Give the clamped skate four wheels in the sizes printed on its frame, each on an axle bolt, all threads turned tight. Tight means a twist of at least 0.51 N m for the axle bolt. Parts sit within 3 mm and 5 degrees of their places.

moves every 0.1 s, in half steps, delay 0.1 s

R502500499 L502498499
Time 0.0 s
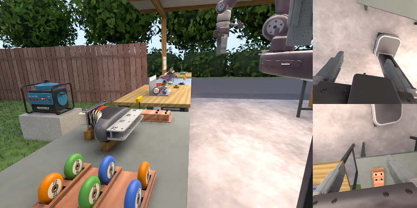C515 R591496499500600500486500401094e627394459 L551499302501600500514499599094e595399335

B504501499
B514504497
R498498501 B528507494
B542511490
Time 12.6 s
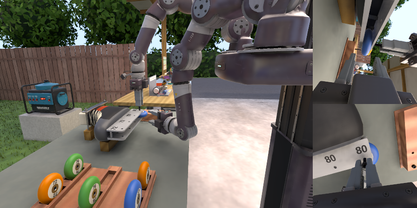C515 R478557456500600500530500595012e517441452 L493569447438500579499400500042e527500403

hold
R502504499 L502496487500498500510
R501516498 L504490465498496501500
R501526498 L500484437493490496500
R501528498 L494480416483484493500
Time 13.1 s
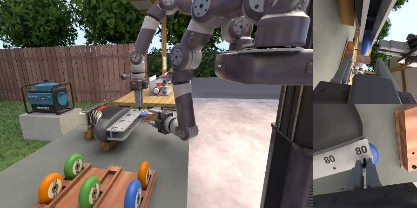C515 R478559456500600500530500595012e516442452 L493568444437501578499400501052e527499402

R502520499 L487480408475482487500
L484482411468482483500
R502502499500514500500 L482486413464480477500
R502502499500542500500 L485490415463480476500
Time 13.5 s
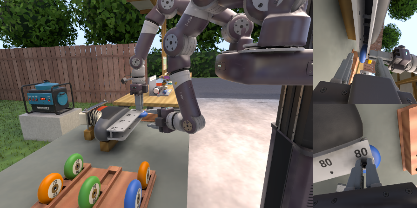C515 R478563456500600500530500595012e515446452 L491565426430519569489402517052e520487398

R502502499500574500500 L487492414465482475500
R502502499500602500500 L486492412467482472500
R502502499500618500500e500506500 L488494412466482471500e463418461
R502502499500624500500 L490494411467480468500
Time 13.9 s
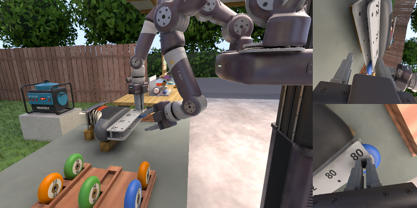C515 R478563456500600500570500571012e515446452 L488563408428547551469413537052e513470390

R502502499500624500500 L492496412469480467500
R502502499500624500500 L494496412473480464500
R502502499500626500500 L496496409474480462500
R502502499500624500500 L498498409476482461500
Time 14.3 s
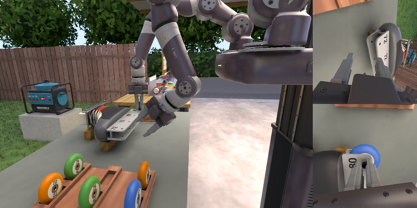C515 R478563456500600500600500491012e515446452 L487562390437572529445432548052e507454381

R502502499500624500500 L500498410480482460500
R502502499500626500500 L503498411481480458500
R502502499500626500500 L503498411483480457500
R502502499500626500500 L505500413487480458500
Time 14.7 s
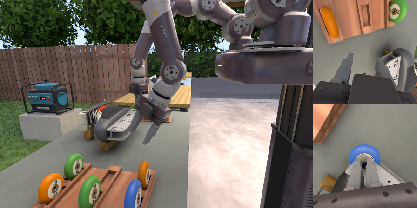C515 R478563456499600500555500417012e515446452 L486562372458590511423458548052e504441368

R502502499499624498500 L507502412491480457500
R501502498499624498500 L508502408494478458500
R501502498500624500500 L506502408497476463500
R501502498500626500500 L506504408500474471500
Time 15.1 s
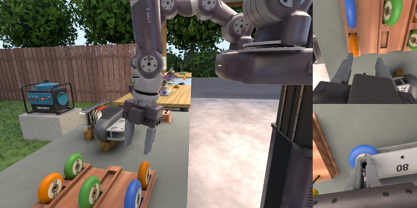C515 R478563456500600500470500405012e515446452 L488562354485599501408486538052e502436353

R501502498500626500500 L505506419501476481500
R501502498500626500500 L504506438501480489500
R502502499500624500500 L501504462501488496500
R502502499500624500500 L501502483500494500500
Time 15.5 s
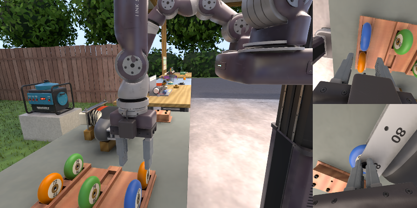C515 R478563456499600500407499463012e515446452 L488564338500600500403500522052e501437341

R502502499500626500500
R501502498500624500500
R501504498500624500500
R502504499500624500500
